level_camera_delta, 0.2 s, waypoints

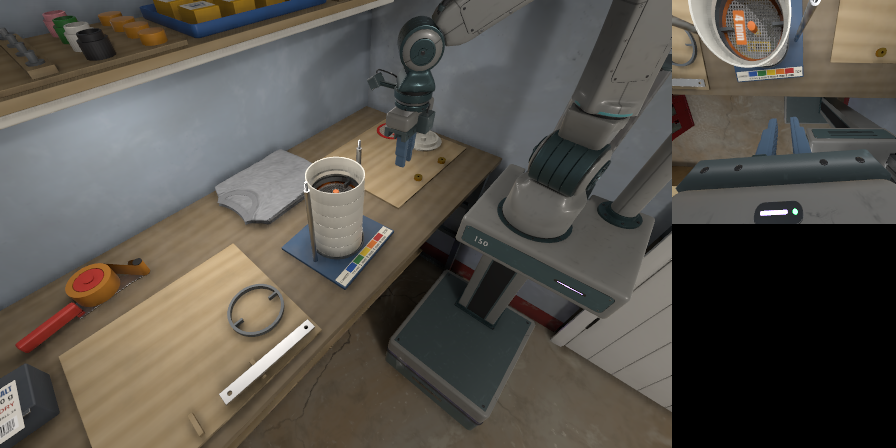R 137 397 572, 1 100 -1, 61 0 80, 18. Base. Camera 736, -2 73 69, 100 3 0

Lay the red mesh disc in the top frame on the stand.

R500500500 B500500490
